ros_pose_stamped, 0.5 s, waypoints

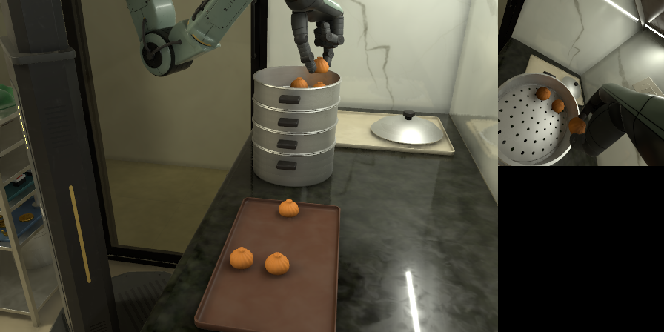R 394 -360 1102, 9 -20 -98, 97 23 4, 18, tips 20 31 148, 20 82 149, 8 53 78, -13 50 69. Base. Camera -247 -1131 1336, 46 77 -44, 86 -52 0
pose: {position: {x: 0.3941, y: -0.3601, z: 1.1018}, orientation: {x: 0.618, y: 0.779, z: -0.050, w: 0.096}}
gripper: {position: 0.0179}
thumb: {thumb_x: 0.0200, thumb_y: 0.0307, thumb_z: 0.1482}
index: {index_x: 0.0205, index_y: 0.0824, index_z: 0.1493}
middle: {middle_x: 0.0083, middle_y: 0.0530, middle_z: 0.0783}
ring: {ring_x: -0.0132, ring_y: 0.0501, ring_z: 0.0694}
base: {forward: 0.0000, left: 0.0000, turn_left: 0.000}

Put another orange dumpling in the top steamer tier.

pose: {position: {x: 0.4049, y: -0.3446, z: 1.0839}, orientation: {x: 0.619, y: 0.778, z: -0.045, w: 0.098}}
gripper: {position: 0.0030}
thumb: {thumb_x: 0.0204, thumb_y: 0.0349, thumb_z: 0.1474}
index: {index_x: 0.0208, index_y: 0.0792, index_z: 0.1485}
middle: {middle_x: 0.0083, middle_y: 0.0525, middle_z: 0.0790}
ring: {ring_x: -0.0132, ring_y: 0.0498, ring_z: 0.0701}
base: {forward: 0.0000, left: 0.0001, turn_left: 0.000}
